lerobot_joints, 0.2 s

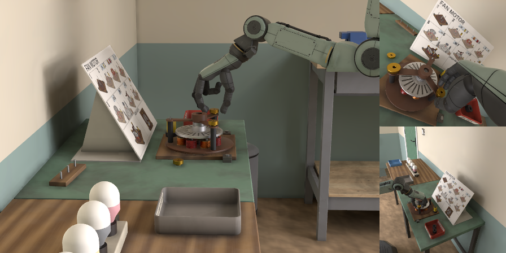R joints 27 -2 109 12 -71 -19, 525 -159 108, 0 0 -100, 99 -14 0, 34, tips 20 29 149, 31 82 150, 8 83 150, -14 48 79. Torso joints 772. Base. Camera 529 1663 511, 4 -97 -25, -100 -4 -1
{"j1.pos": 26.6, "j2.pos": -2.5, "j3.pos": 108.7, "j4.pos": 11.8, "j5.pos": -71.1, "j6.pos": -19.2, "grip.pos": 30, "thumb_x.pos": 19.7, "thumb_y.pos": 29.3, "thumb_z.pos": 148.6, "index_x.pos": 30.9, "index_y.pos": 82.4, "index_z.pos": 149.6, "middle_x.pos": 8.1, "middle_y.pos": 82.7, "middle_z.pos": 149.9, "ring_x.pos": -13.7, "ring_y.pos": 48.0, "ring_z.pos": 79.3, "t1.pos": 771.7, "forward.pos": 0.0, "left.pos": 0.0, "turn_left.pos": 0.0}

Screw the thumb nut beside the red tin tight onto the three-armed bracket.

{"j1.pos": 26.6, "j2.pos": -2.5, "j3.pos": 108.8, "j4.pos": 11.8, "j5.pos": -71.1, "j6.pos": -19.2, "grip.pos": 24, "thumb_x.pos": 19.7, "thumb_y.pos": 33.3, "thumb_z.pos": 148.6, "index_x.pos": 30.9, "index_y.pos": 79.4, "index_z.pos": 149.6, "middle_x.pos": 8.1, "middle_y.pos": 78.2, "middle_z.pos": 149.9, "ring_x.pos": -13.8, "ring_y.pos": 48.7, "ring_z.pos": 79.0, "t1.pos": 771.7, "forward.pos": -0.1, "left.pos": 0.0, "turn_left.pos": 0.0}
